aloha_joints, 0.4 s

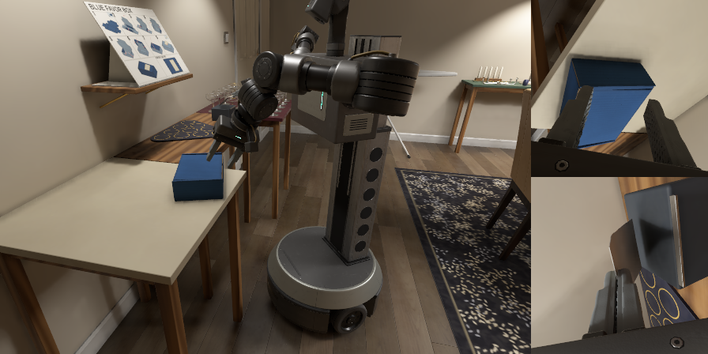R joints 54 133 -112 127 33 -21 3, 227 -730 910, 75 -54 -38, -31 22 -93, 0. L joints 109 56 -99 119 -58 3 56, 543 251 924, 38 -41 -83, 89 -7 44, 50. Torso joints 591. Base. Camera 709 1023 1242, -33 -84 -43, -93 36 1
[1.907, 0.976, -1.731, 2.069, -1.016, 0.046, 0.984, 0.46, 0.938, 2.321, -1.959, 2.210, 0.568, -0.375, 0.049, 0.00, 0.591, 0.000, 0.000, 0.000]

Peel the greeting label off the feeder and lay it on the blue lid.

[1.907, 0.977, -1.731, 2.069, -1.015, 0.047, 0.983, 0.46, 0.828, 2.184, -1.689, 2.243, 0.406, -0.577, 0.161, 0.00, 0.591, 0.000, 0.000, 0.000]
